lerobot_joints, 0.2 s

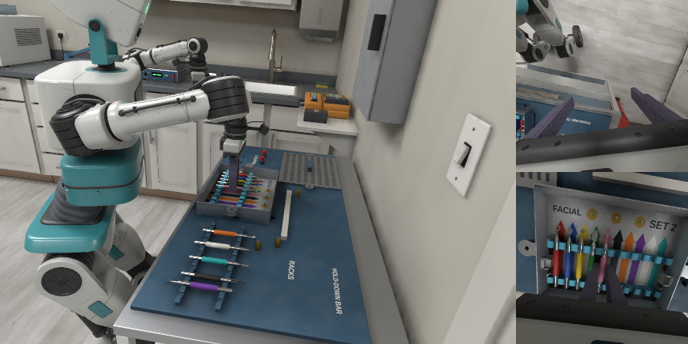R joints 108 16 -110 100 -75 73 100, 416 -30 38, 0 0 -100, -35 -94 0, 15. L joints 148 84 -126 119 105 -107 35, 329 400 160, 0 0 -100, 0 100 0, 128. Torso joints 309. Base. Camera 246 -973 533, 23 88 -42, 97 -22 7
{"right_j1.pos": 107.7, "right_j2.pos": 16.2, "right_j3.pos": -109.9, "right_j4.pos": 100.4, "right_j5.pos": -75.4, "right_j6.pos": 72.7, "right_j7.pos": 99.6, "right_grip.pos": 12, "left_j1.pos": 148.1, "left_j2.pos": 84.5, "left_j3.pos": -125.9, "left_j4.pos": 118.7, "left_j5.pos": 105.4, "left_j6.pos": -106.8, "left_j7.pos": 34.9, "left_grip.pos": 100, "t1.pos": 309.4, "forward.pos": 0.0, "left.pos": 0.0, "turn_left.pos": 0.0}

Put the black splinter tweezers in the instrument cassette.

{"right_j1.pos": 110.3, "right_j2.pos": 16.8, "right_j3.pos": -109.0, "right_j4.pos": 100.8, "right_j5.pos": -72.9, "right_j6.pos": 74.2, "right_j7.pos": 98.9, "right_grip.pos": 12, "left_j1.pos": 148.0, "left_j2.pos": 84.6, "left_j3.pos": -125.9, "left_j4.pos": 118.9, "left_j5.pos": 105.3, "left_j6.pos": -106.7, "left_j7.pos": 35.0, "left_grip.pos": 100, "t1.pos": 310.6, "forward.pos": -0.1, "left.pos": 0.0, "turn_left.pos": 0.0}
